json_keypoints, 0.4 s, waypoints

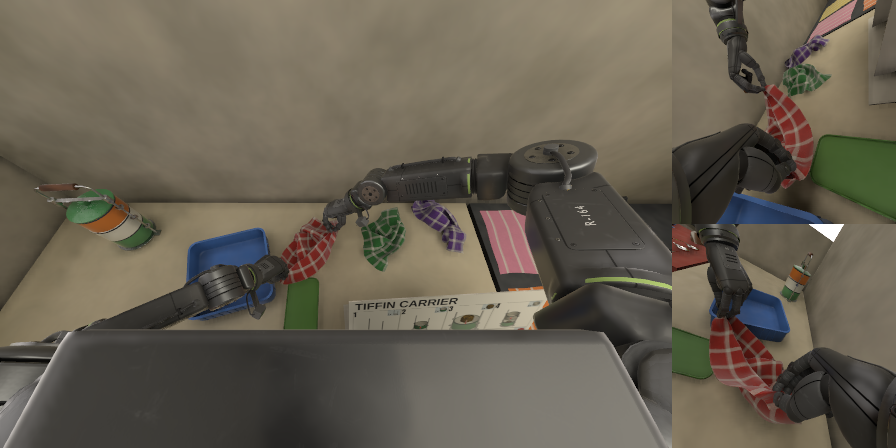R 441 4 943, -20 0 -98, 32 94 -6, 0, tips 14 38 102, 20 47 104, 6 46 104, -8 36 47, -18 35 43. L 303 158 907, 0 0 -100, -81 59 0, 0, tips 15 -46 99, 20 -45 104, 4 -45 103, -9 -36 47, -18 -35 43. Base. Head 0 60. Camera 120 1 1529, 50 0 -87, 0 -100 0
{"right": {"points": [465.9, 4.1, 1060.2, 438.2, -5.1, 943.4, 444.7, 13.8, 942.1], "thumb": [13.7, 38.3, 101.7], "index": [19.6, 47.2, 104.1], "middle": [6.1, 46.3, 103.6], "ring": [-8.5, 35.9, 47.0], "little": [-18.3, 35.3, 42.5]}, "left": {"points": [303.6, 157.8, 1027.5, 295.0, 163.9, 907.5, 311.1, 152.0, 907.4], "thumb": [14.5, -45.8, 99.2], "index": [20.1, -44.9, 104.0], "middle": [4.5, -44.6, 103.4], "ring": [-8.6, -35.8, 47.4], "little": [-18.3, -35.2, 42.9]}, "base": [0.0, 0.0, 0.000], "head": [0.000, 1.046]}

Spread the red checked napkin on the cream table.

{"right": {"points": [466.3, 2.8, 1059.6, 438.8, -6.3, 942.7, 445.3, 12.6, 941.5], "thumb": [14.9, 53.4, 93.9], "index": [18.2, 38.8, 100.5], "middle": [4.9, 39.0, 99.7], "ring": [-8.6, 36.1, 47.0], "little": [-18.0, 35.3, 42.4]}, "left": {"points": [303.4, 157.9, 1027.3, 294.9, 164.0, 907.3, 311.0, 152.2, 907.3], "thumb": [18.6, -71.6, 78.9], "index": [16.1, -27.2, 94.5], "middle": [3.6, -27.8, 93.1], "ring": [-8.7, -35.9, 47.3], "little": [-18.0, -35.2, 43.2]}, "base": [-0.3, -0.5, 0.000], "head": [0.002, 1.046]}
